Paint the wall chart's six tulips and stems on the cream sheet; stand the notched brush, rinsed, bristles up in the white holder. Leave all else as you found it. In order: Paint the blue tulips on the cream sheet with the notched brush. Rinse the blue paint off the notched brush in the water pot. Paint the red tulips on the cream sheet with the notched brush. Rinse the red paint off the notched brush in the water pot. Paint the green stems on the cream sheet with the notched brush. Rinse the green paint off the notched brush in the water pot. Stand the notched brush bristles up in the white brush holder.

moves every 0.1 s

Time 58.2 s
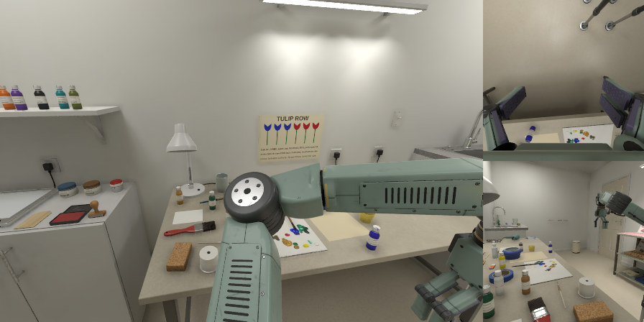C520 R593586299500600500400500493120e509548324 E496520

hold
E496510
E485536
E470569
E457599
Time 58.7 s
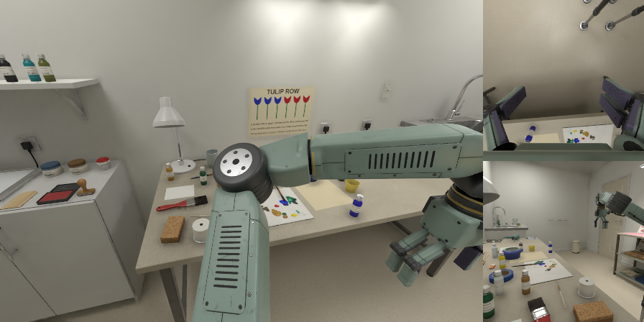C530 R587582306500600500401500486120e502544325 E492530

E451613
E454609
E464584
hold
hold
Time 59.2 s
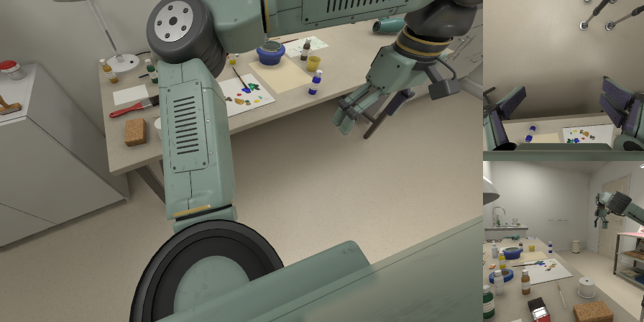C557 R569572327500600500406500466120e482534328 E480556

hold
hold
hold
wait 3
B501497501
B502494503
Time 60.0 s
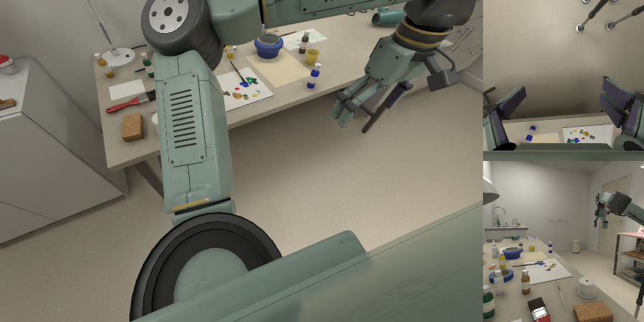C558 R569571328500600500406500466120e482534328 E480557

B504490505
B506487507
B507484509
B508480510
B509477512
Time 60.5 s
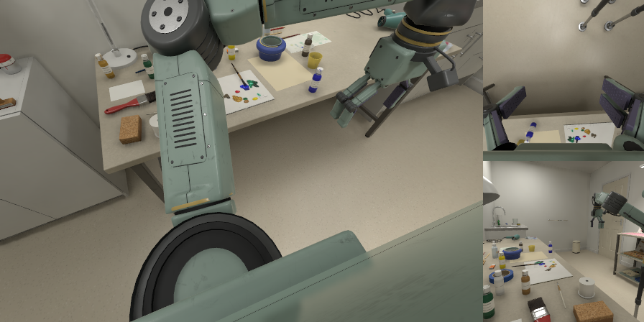C558 R569572328500600500406500466120e481534328 E480557

B511474513
B512471515
B513469516
B514466517
B515464518
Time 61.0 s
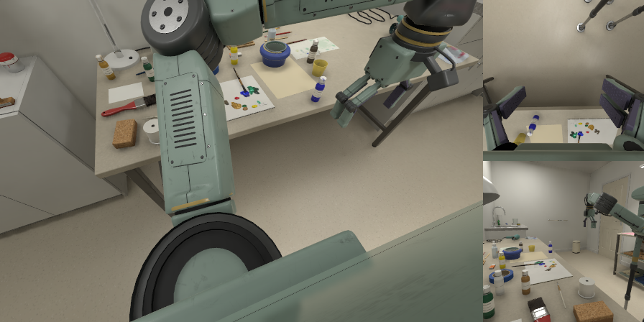C558 R569572328500600500406500466120e481534327 E480557

B516462520
B517460521
B518458522
B518458522
B519456522
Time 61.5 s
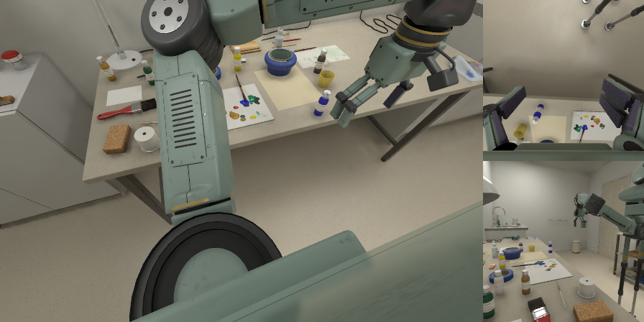C558 R569571328500600500406500466120e481534327 E480557

B520455523
B519455523
B519456523
B519456523
B519455523
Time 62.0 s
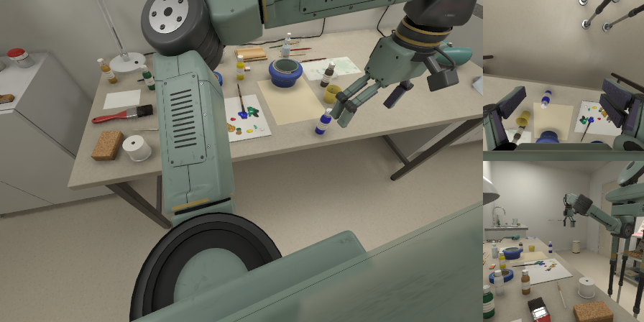C558 R569572328500600500406500466120e481534327 E480557

B518456523
B519456523
B518458522
B517460520
B516461520
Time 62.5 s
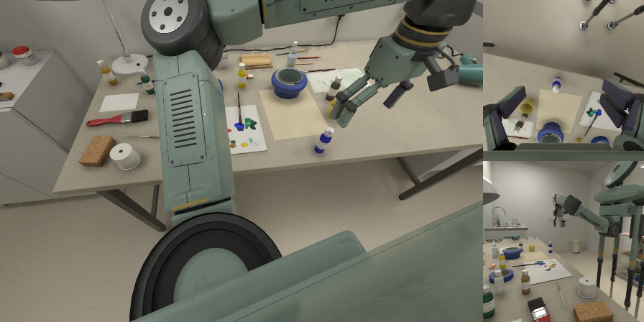C558 R569572328500600500406500466120e482533328 E480557

B516463519
B515465518
B514468517
B512471515
B511473514
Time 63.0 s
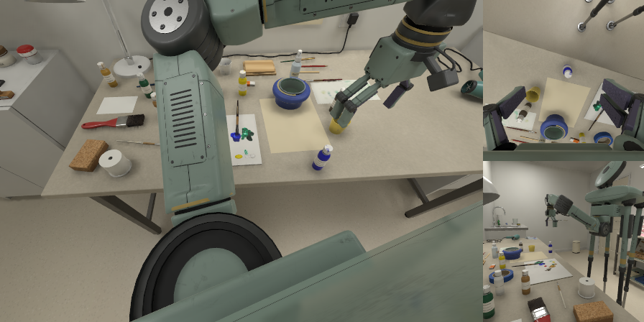C558 R569572328500600500406500466120e481534328 E480557

B510476512
B508480510
B507483509
B506486508
B505489506
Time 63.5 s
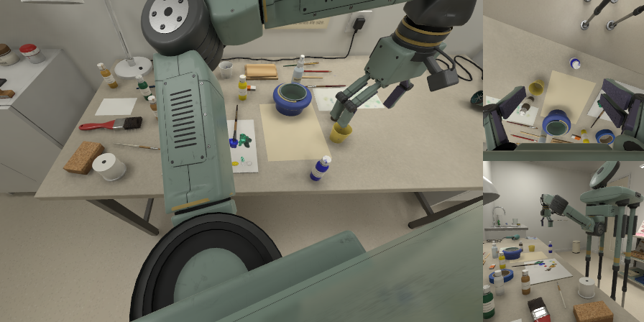C558 R569572328500600500406500466120e481533328 E480557

B503492503
B501496501
hold
hold
hold
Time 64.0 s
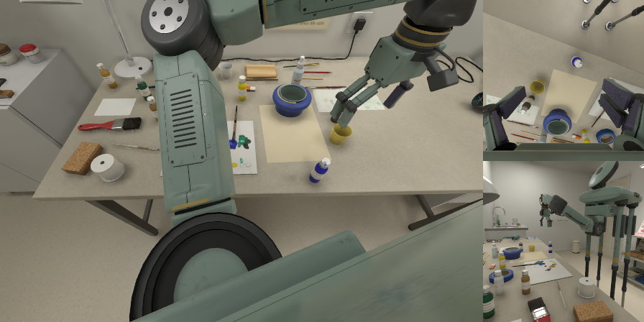C558 R569572328500600500406500466120e482534328 E480557

hold
R496501503500496500460
R492503505500491500460
R487504509500486500460
R484505511500483500460
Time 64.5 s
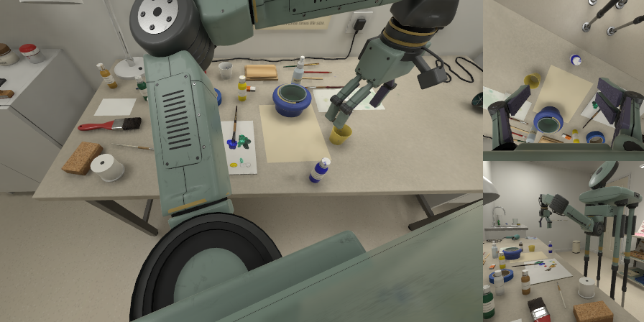C558 R565573331500600500413500451105e478533328 E480557

R482506512500481500460
R482506512500481500460
R482506512500481500468
R482506513500480500500
R482506513500480500500
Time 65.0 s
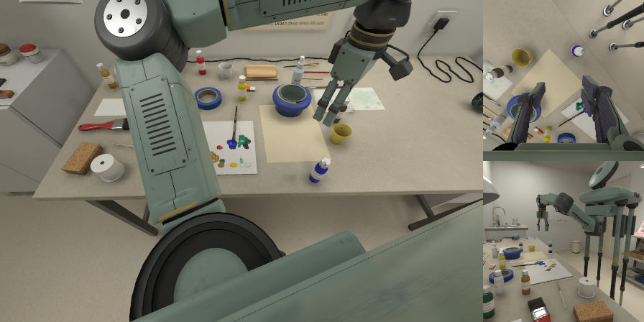C558 R555576338500600500436500423060e468533324 E480557

R482505512500481500500
R482506512500481500500e485510499
R482506512500481500500e486514501
R482506512500481500500e488508498
R482505512500480500500
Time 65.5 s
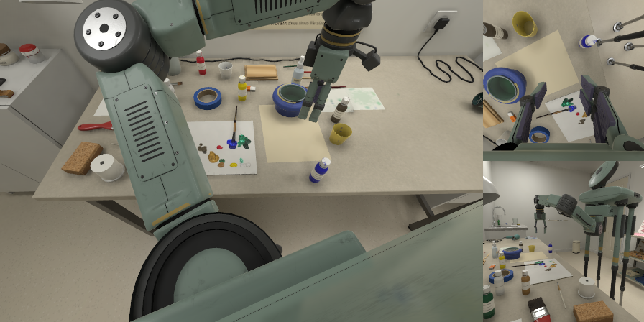C558 R546579343500600500463500407060e460536322 E480557

R482506512500480500500
R482506513500481501500
R482506513500481501500
R482506512500481500500
R481506512500481500500
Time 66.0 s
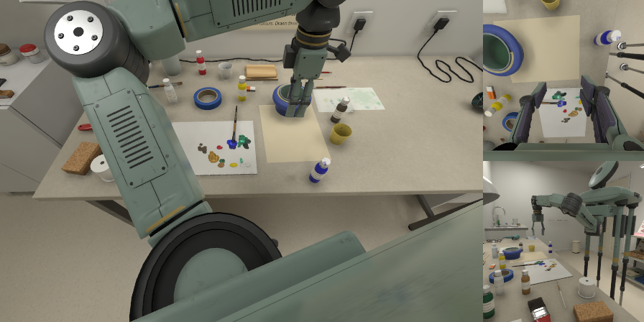C558 R536583350500600499502499400060e453536318 E480557

R481506513500480500500
R483505512501481500500e490502494
R483506512501481500500e489512499
R482506512500481500500e490513500
R482506513500480500500
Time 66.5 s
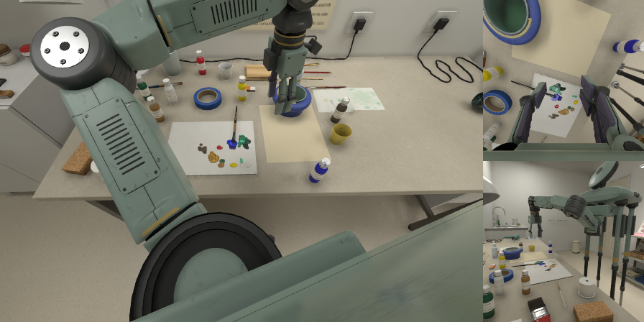C558 R526586357500600500538500408060e447539316 E480557

R482506512500480500500
R482506512500481500500
R482506512500481501500
R482506512500481501500
R482505512500481500500
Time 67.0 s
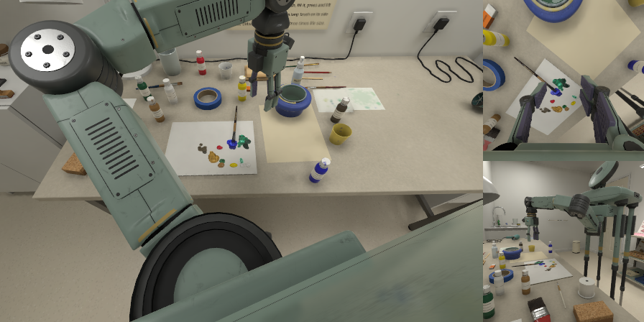C558 R516589364500600500568500427060e443539313 E480557

R482505513500481500500
R482506512500481500500
R482506512501481500500
R482506512501481500500
R482506512500481500500
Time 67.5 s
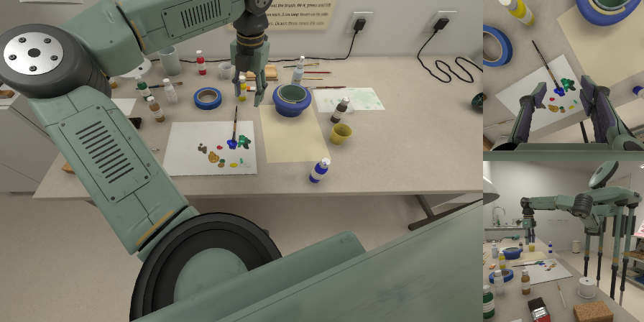C558 R507592370500600500590500456060e440538310 E480557

R482506513500480500500e495505498
R482506512500480500500e494515502
R483506512500481500500e494515502
R483508512500482500500
R487517509500486501500
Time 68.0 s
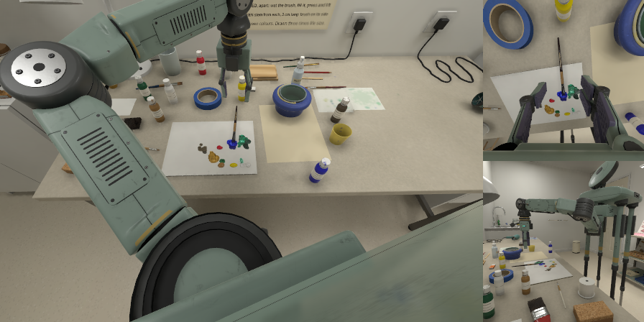C558 R497596377500600500599500490060e437543310 E480557

R491526505500491501500
R496527502500496500500
R499523501
R500513500
hold
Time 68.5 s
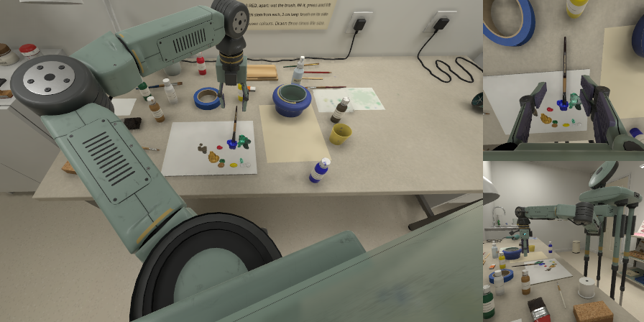C558 R496607378500600499600500495060e436548310 E480557

R500500500
hold
R500500500
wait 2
R501511500500500500464
R503523500
R503531500
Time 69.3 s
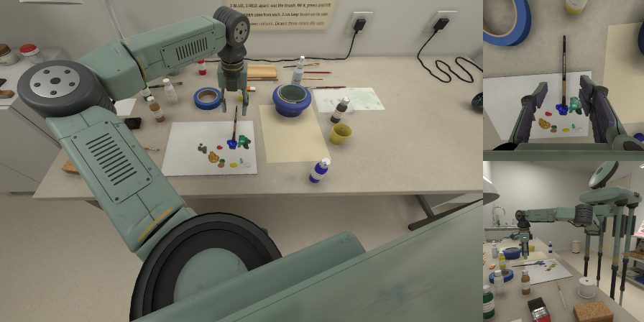C558 R496612378500600499600500495057e436550311 E480557

R502531501
R501526500
R500517500501500500500
R500508499
R500502500
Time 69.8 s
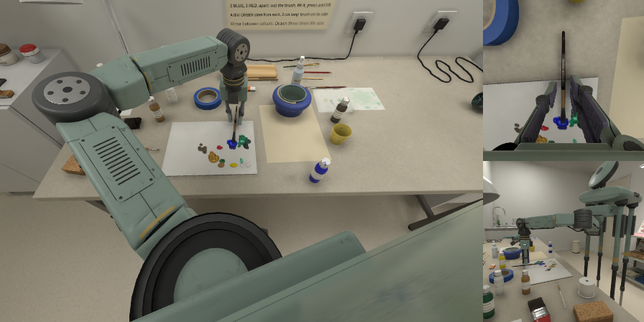C558 R497623378500600500600500495024e435555312 E480557

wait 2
R500500500
R500502500
R500504500
R500505500
R500504500
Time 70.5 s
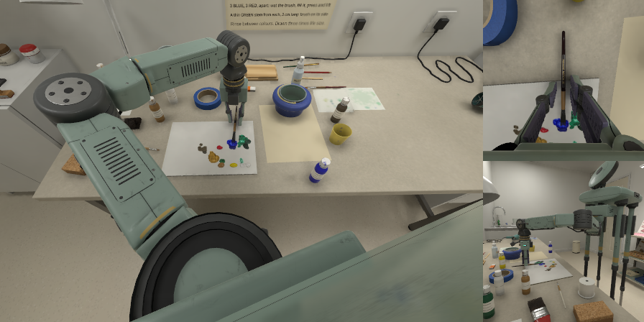C558 R497624378500600500600500495024e435556312 E480557

R500504500
R500505500
R500505500
R500500500
hold
hold
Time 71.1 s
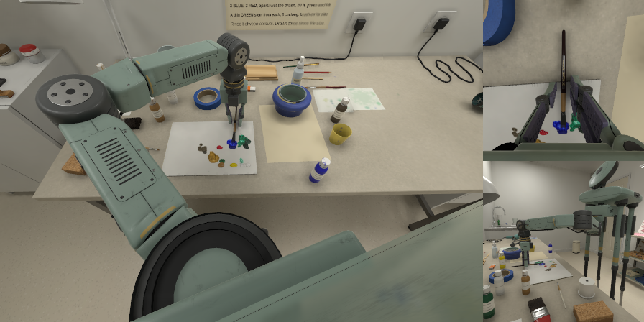C558 R497626378500600500600500495024e435557312 E480557

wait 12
R500500500500500500476
hold
hold
hold
hold
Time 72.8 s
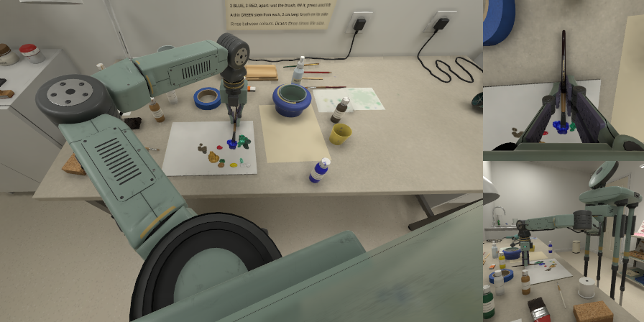C558 R497626378500600500600500495008e435557312 E480557

hold
hold
hold
R500497500
R500491500
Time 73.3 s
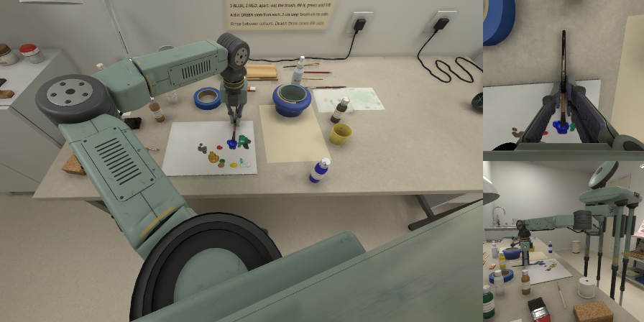C558 R497625378500600500600500495008e435556312 E480557

R502481500501500500500
R504469502502502500500
R509459504505504499500
R515452506509506499500
R519450507512507499500
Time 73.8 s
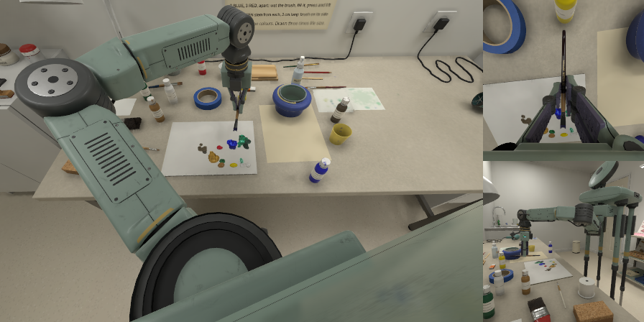C558 R500608379501600508599500490008e436548310 E480557

R520449508513508498500
R521450508513508497500
R521454507512508498500e503494500
R527462511513509498500e505506508
R536475519514509496500
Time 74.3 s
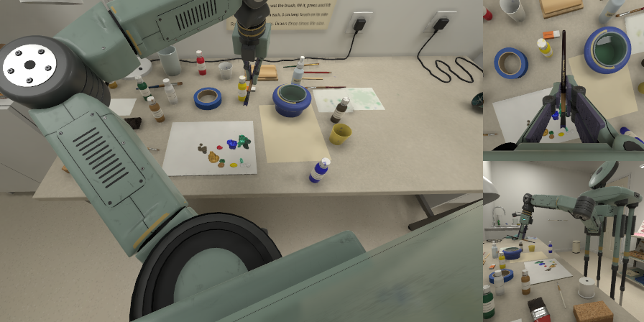C558 R512583384508595531597500475008e438542310 E480557

R544485524515510495500
R547489525515510495500
R545491524515510494500
R544495524515510493500
R542500523514510492500
